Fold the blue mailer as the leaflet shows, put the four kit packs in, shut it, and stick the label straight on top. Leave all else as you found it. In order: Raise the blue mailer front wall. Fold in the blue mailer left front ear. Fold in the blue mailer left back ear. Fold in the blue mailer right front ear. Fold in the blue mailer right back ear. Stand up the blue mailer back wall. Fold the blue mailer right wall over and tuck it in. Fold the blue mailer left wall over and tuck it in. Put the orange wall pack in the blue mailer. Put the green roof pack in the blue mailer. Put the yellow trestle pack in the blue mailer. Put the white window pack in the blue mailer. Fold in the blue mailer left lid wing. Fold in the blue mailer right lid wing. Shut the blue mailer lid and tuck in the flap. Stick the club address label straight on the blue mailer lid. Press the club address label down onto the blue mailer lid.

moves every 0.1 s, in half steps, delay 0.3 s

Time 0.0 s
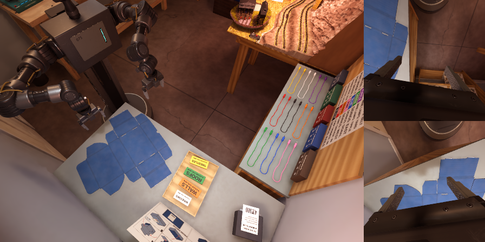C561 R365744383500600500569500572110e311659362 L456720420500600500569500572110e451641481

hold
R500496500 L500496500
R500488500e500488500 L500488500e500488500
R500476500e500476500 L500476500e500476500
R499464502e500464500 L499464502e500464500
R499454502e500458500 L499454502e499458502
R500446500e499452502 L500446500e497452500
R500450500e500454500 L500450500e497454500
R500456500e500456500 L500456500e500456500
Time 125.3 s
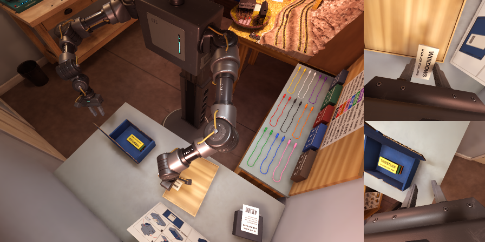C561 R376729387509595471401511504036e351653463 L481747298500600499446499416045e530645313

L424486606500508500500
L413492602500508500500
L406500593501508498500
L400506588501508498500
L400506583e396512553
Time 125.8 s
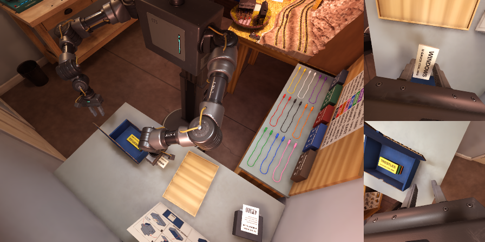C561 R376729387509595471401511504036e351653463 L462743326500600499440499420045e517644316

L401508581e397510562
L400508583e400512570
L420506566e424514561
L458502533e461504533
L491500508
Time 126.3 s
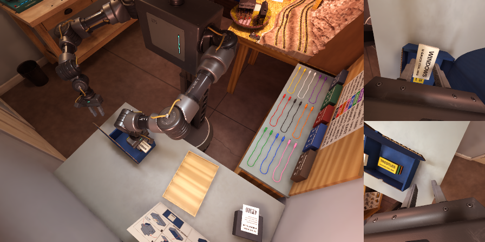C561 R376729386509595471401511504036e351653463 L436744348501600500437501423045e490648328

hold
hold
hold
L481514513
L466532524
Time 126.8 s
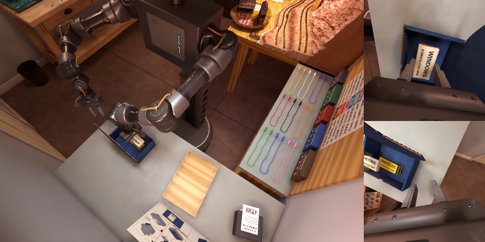C561 R376729386509595471401511504036e351653463 L428745354500600500437500423045e479649336

L468548525
L480554514
L493548505
L500534500
L500520500
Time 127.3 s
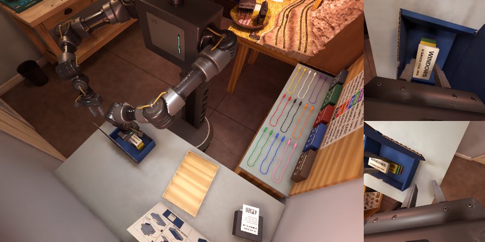C561 R375729387509595471401511504036e351653463 L423752358501600500436501423045e475654342

L500512500499500502511
hold
hold
L500500500
L500496500
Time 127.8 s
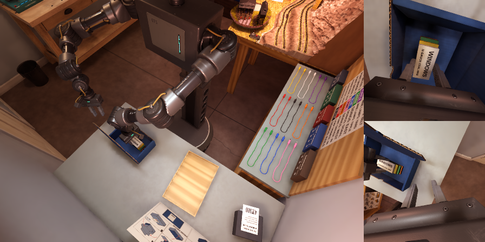C561 R376729387509595471401511504036e351653463 L422759358500600500437500423047e473659346

L500476500
L500456500
L500464500
hold
hold
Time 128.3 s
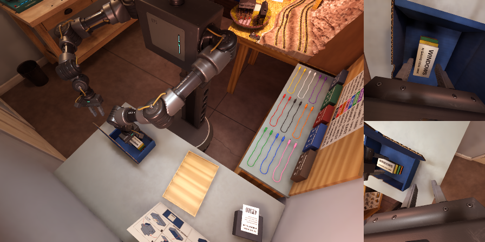C561 R376729386509595471401511504036e351653463 L422756358500600500437500423056e474658345

hold
hold
R504486495502486501500 L520458499498510509500
R506474490503470505500 L536418494496524517497e557442428
R509466487505464507500 L548414484490554521500e571430421
R512468486506462508500 L556442477486584517500e563440439
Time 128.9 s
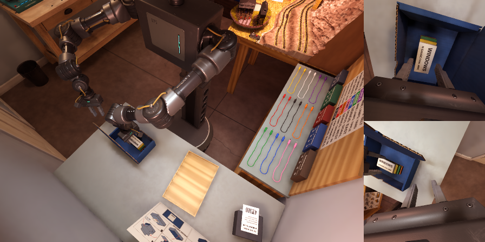C561 R376729387510595471401511503036e351653463 L422753358500600500436499423056e474656343

R507470485505464507500e504456464 L556456475481600513496
R505472485505464507500e507452461 L553456475480602511496
R500472482505464507500e510452461 L552456476480602511500
R500474479505462507500e514454456 L553456475481602513500
R499480473505464507500e518452455 L554458468482602511500
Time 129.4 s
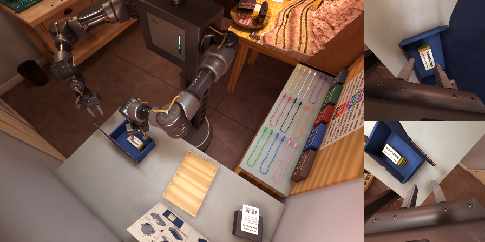C561 R377721383512597478404506472036e352645456 L435735354482598494405481476049e490641327

R496486470503464508500e519454453 L548458460481600513496
R491496468503464508500e523466451 L539462452481602513500
R486500470505464507500e526480451 L530468444481602513500
R485504471505464507500 L519472438480604511500
R484504473505466507500 L513474432480602511496
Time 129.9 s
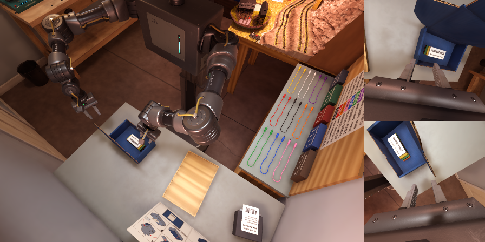C561 R377716377512598486419501442036e355633445 L448724346468595500427475563045e513630316

R490502481503478505500 L506478431481602513500
L499482431481602513497
L482488435480604514500e471474506
L464494440481596513500e441482510
L451502447485566508500e431498512
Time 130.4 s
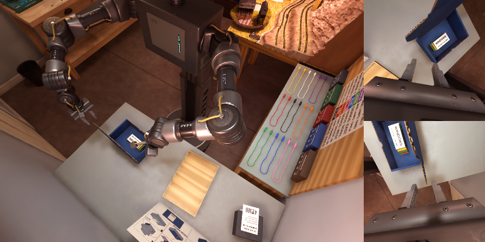C561 R374716370509599493437500423036e362629433 L453718329465592516509486599038e531624312

R497500500 L448506456493532505500e437512512
L465506473
L489502488500502500497
L503502500498500499497
hold
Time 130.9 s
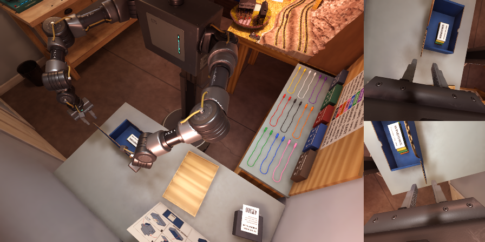C561 R373716370509599493436500423036e362629433 L443717315470592525563500577038e519622315

hold
hold
hold
hold
hold
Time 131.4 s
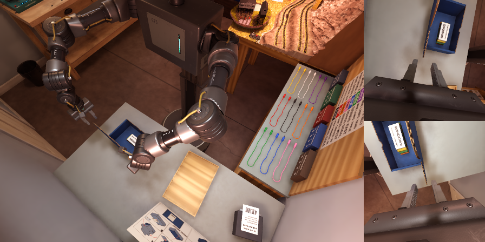C561 R374716370509599493436500423036e362629433 L442718314470592525564500577035e516622315

L502498501
hold
hold
R499500502
hold
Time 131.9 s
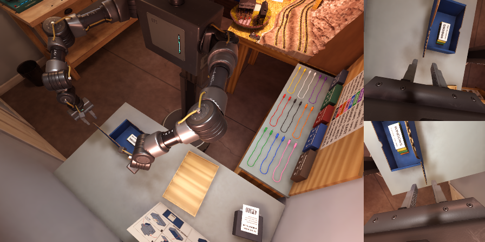C561 R374716370509599493436500423036e362629433 L442718314470592525564500577035e516622315

hold
R502500501
hold
R500512500 L495518506
R501534496501498498500 L484552515503498500500
R502548494503498497486 L477568520503498500487
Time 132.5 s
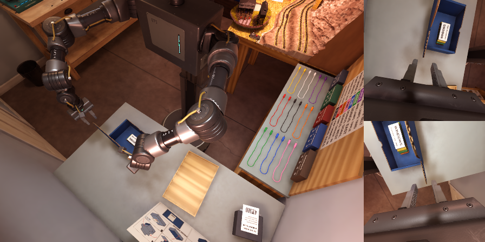C561 R374716371509599493436500423036e362629433 L442718314470592525564500577035e516622315

R501546496 L480556514
R501534496500500500464 L488532508500500500465
R503514500 L496514507
hold
hold
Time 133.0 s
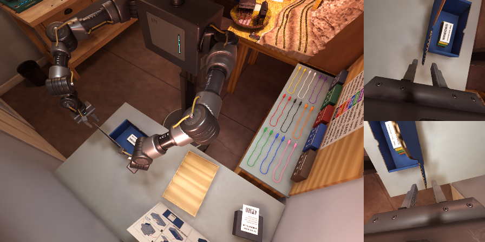C561 R374724370511599494437502422036e364634431 L439729317470592526563498578028e511630316

hold
R498500499
R505500504500518500500 L505500507500482500500
R515500516500548500500 L513500522498452499500
R527498523500570500500 L518498534498428499500
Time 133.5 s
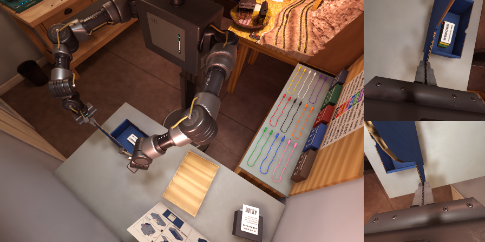C561 R374726370510599494437502422002e364635431 L438730318470592526563499578002e510631316

R534498522500578500500 L517498541500422500500
R537498516500582500500 L509498542500418500500
R539500510500586500500e503502497 L501500545501416498500e485512503
R540500503501590498500e511490481 L492502546501412498500e454506511
R541500498501588498500e520486467 L486500546500412500500
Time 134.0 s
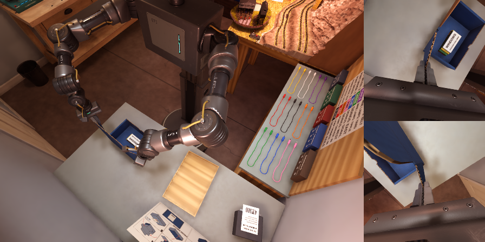C561 R379726373506599490410501456002e361638436 L441730324463592510524500597002e520633314

R539498494500584500500e527482460 L482498542500416500500
R535498490502578501500e531484458 L477500539500424500500
R529500488500568500500e529486464 L477500530498434499500
R523500486500556500500e526484470 L478500523498444499500
R512504486495536503500e517492480 L481504510495462503500
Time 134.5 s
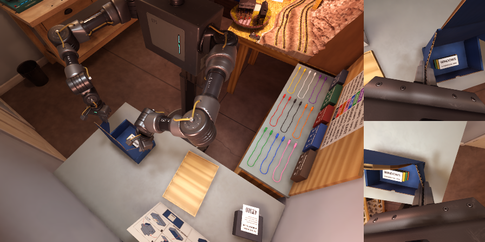C561 R389726374497599489405500531002e364637431 L440730334467593481450499586002e508636317

R502510489484516513500e504506495 L486514498484482513500
R495516488476504519500e495514506 L489520488476496519500
R492520488473500522500 L487522484475500520500
R489520485475500520500 L484524481475500520500
R487524484475500520500 L483526480473500522500
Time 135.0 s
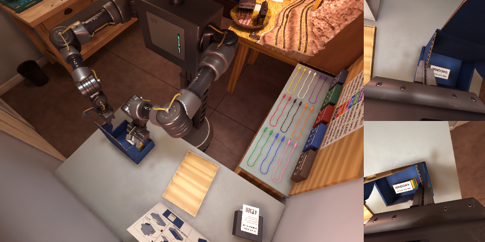C561 R393727371489599487425500567002e369635425 L435731339474590465419500559002e491638326

R486526483475500520500e500540506 L483528480473500522500
R487526484475500520500 L481528479475500520500
R486528483475500520500 L480530477475500520500
R486528480475500520500 L481530476475500520500
R487524484480500517500 L486524480478500516500
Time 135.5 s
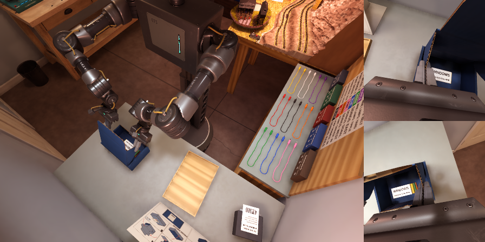C561 R390733367471589465425502566002e369642426 L431737334458573445419498559002e488648329

L494514489
hold
R500500500500500500500
hold
hold
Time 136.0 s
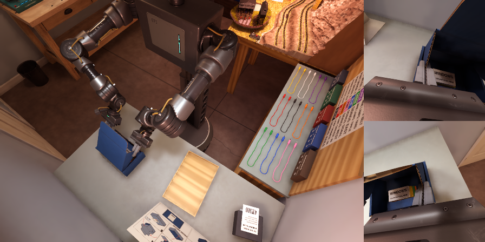C561 R387739363458575449425503566002e370650427 L427742329449554433420497559002e485655333

R500500503500500500512
R503500508
R516502527
R525500548500500497500
R508490570505498491500
R480474578509498484506
R465458549508516472500
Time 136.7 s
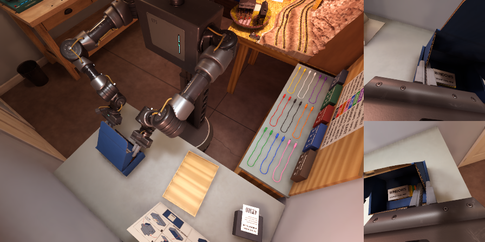C561 R388739365458575449425503566014e370651427 L427742329448554434420497560002e485654333

R465450512506534463506e464444535
R468444485505546457500 L498502499
R469442478505548454505
R470444482505548454500
R468442483504548456506
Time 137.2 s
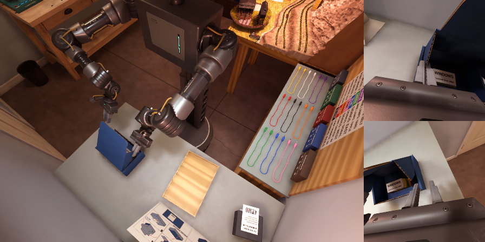C561 R385731379468584456433513573026e360644438 L427742330449554433420497559002e485655333

R469444478504548456500
R475448471504546456506
R484454460505546454500
R493458449504546456506
R503466442505546457500
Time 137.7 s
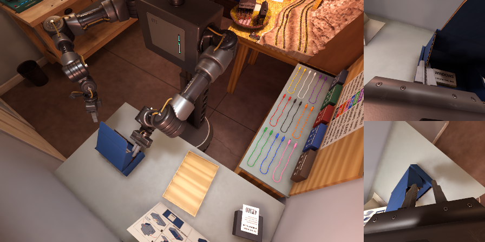C561 R377717374489594469479528594037e355634445 L427742329449554433419497559002e485655333

R508474438505548457506
R518480439504548456500
R524486441502546457506
R533492446503540463500
R539496449503534469505
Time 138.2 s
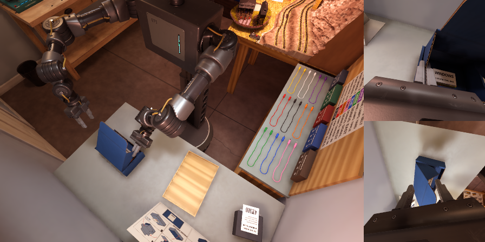C561 R376707361515595473530522593055e358633439 L427742329449554433420497559002e485655333

R548502454501520480500
R552506458499508492506
R557508462
R556510466499500502506
R558514473e523504473
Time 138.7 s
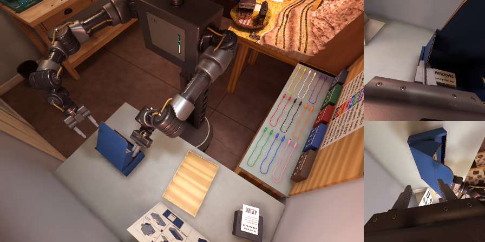C561 R385705347533588467562505578066e365638431 L427742329449554433420497559002e485655333

R557516480e520508477
R542514494501500498500
R523516510503500497500
R516520519
R517528523
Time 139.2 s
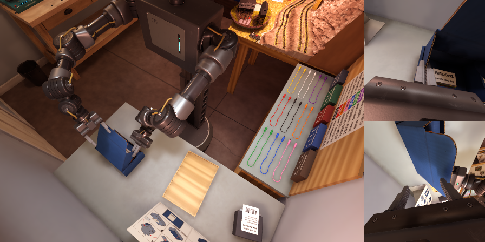C561 R400707339533588467563506578078e372640423 L427742329449554433420497559002e485655333

R517534523
R514540520
R511546515
R506548508
R502548504
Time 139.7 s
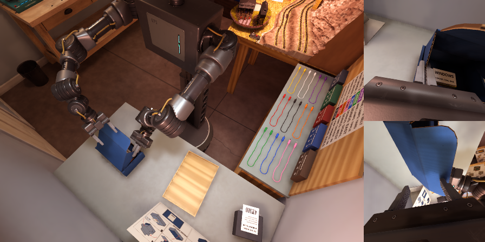C561 R405713343534588467563504577077e370645425 L427743330449554433420497560002e485655333

R498542499502500501495
R497538497496500505500
R497532497491500508487
R495524496488500511500
R494520498485500514492
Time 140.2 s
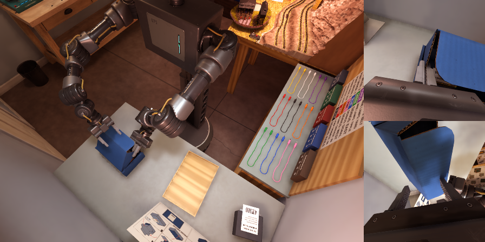C561 R406723345535588468563503578077e371652426 L427743329449554434420497560002e485655333

R494516498487500512500
R494514495491500508500
R495512496496500505497
R497508497
hold
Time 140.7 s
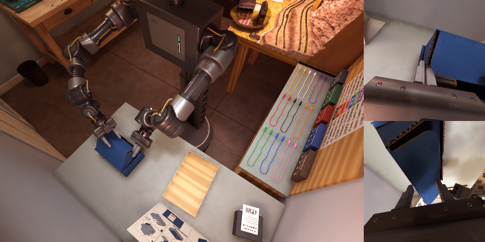C561 R405728344528587459562516577057e369656430 L427743329450555433419498559002e485655333

hold
hold
R497506500500500500497 L503498503500502503512
R497506500500500500496 L509498508
L523500522
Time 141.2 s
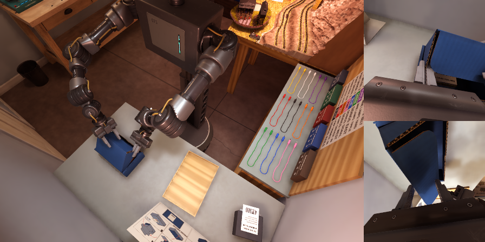C561 R405729343526587458562519576054e369657430 L427743329450555433419498559002e485655333

L541500538503500500500
L567490523514502493500e558512466
R499506502499500502500 L586476498525504490500
R505516507489500509500 L585466478536496492500
R511528515477500517495 L577464472545484494500
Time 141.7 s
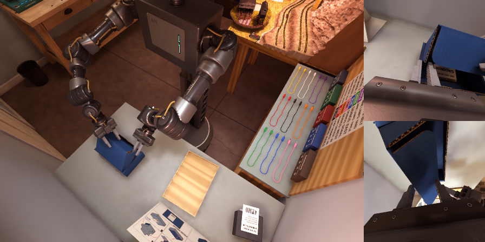C561 R405729343526587457562519576052e369657430 L431743333449555434420497559014e490660332

R514536520470500522500 L567460471548478496500
R513538519470500522493e488546548 L564460468548478496500
R511538518472500523500e493546544 L564460468549478498500
R511540515470500522500e499552544 L567460468549476498500
R510542513470500522500 L567460468549476498500
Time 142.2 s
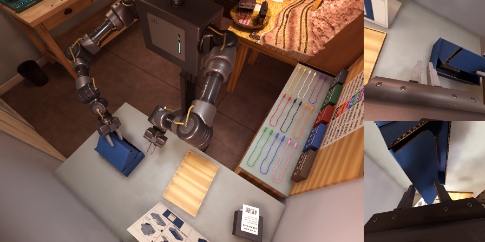C561 R407733346518582446559535573048e367663437 L451735330457576452415484550014e511644317

R508540512475500520510 L569464469545476499503
R507530514493498508500 L585482462529470506500
R508520515515496492520 L606502454511464515505e646506515
R507514514528498482500 L618514449500460518500
R513514516535500480503 L622516447497458519503
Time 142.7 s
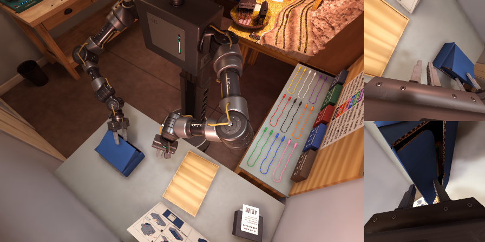C561 R410743349503568427549562561046e367676448 L468724322465591479407469521014e542631312

R514518517535502480500 L620516450496458517500
R511516515535502480500 L618514451496458517503
R507516514534500479500 L617514450496458517500
R505514510534500479500 L618514449496458517503
R503514505534500482500 L618514449496460517500
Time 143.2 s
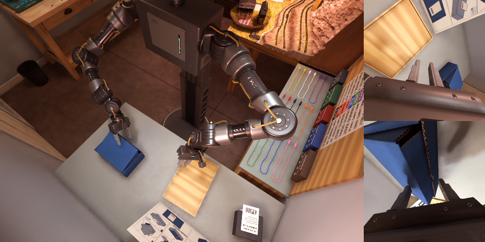C561 R412747353513581443556541572070e368673443 L497727309461586469411455488022e580636320

R502510501533500483500 L619514447496460520503
R502510501525500487500 L618516449496458520500
R500508500515500489500 L617516450496458517503
L618514451496458517500
R499502502 L617512450496458517503
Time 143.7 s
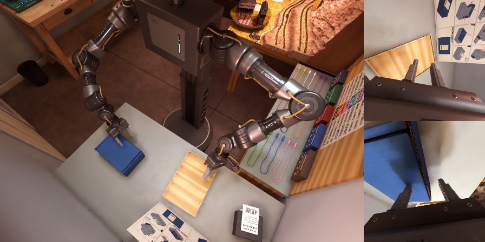C561 R414750355528591469560509579070e374669432 L528730296462579451430441460031e606637338

R496488505 L617514450496458517500
R486472507499496502489 L617514450496458517503
R464460506491474508500e471458509 L620516450496458517500
R442460509481450516477 L609514454496462517500
R430462508475436520500 L569508472497476510500
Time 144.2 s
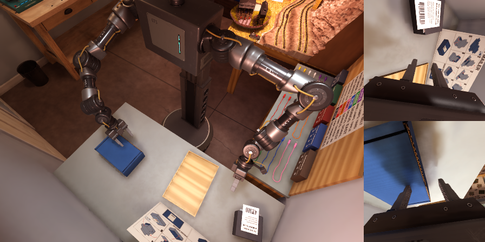C561 R414750356532591475560500580070e376668429 L559734283472571436459431441037e614635347

R428466510473434522481 L525502490499490504500
R427472511475434520500 L501498498
R421476512475434520488
R421480512473434522500
R424484511473434522489
